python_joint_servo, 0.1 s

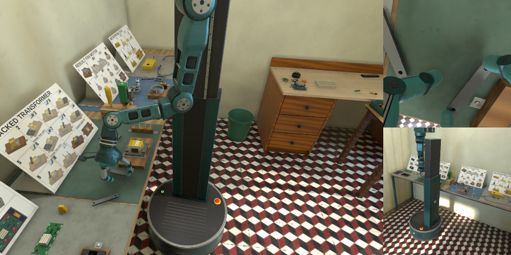R joints 60 1 85 36 -66 115, 303 -270 848, 1 0 -100, -100 8 -1, 69, tips 0 -16 153, 48 28 153, -49 28 153. Torso joints 835. Base. Camera 843 117 1573, -78 -11 -61, -17 98 4
arm.servo_j([1.052, 0.026, 1.486, 0.627, -1.146, 2.011])
arm.gripper.move(0.069)
arm.move_thumb(0.000, -0.016, 0.153)
arm.move_index(0.048, 0.028, 0.153)
arm.move_middle(-0.049, 0.028, 0.153)
torso.move(0.835)
base.move(0.000, 0.000, 0.000)

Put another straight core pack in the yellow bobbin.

arm.servo_j([1.188, -0.073, 1.645, 0.668, -1.341, 1.849])
arm.gripper.move(0.054)
arm.move_index(0.032, 0.018, 0.151)
arm.move_middle(-0.032, 0.018, 0.152)
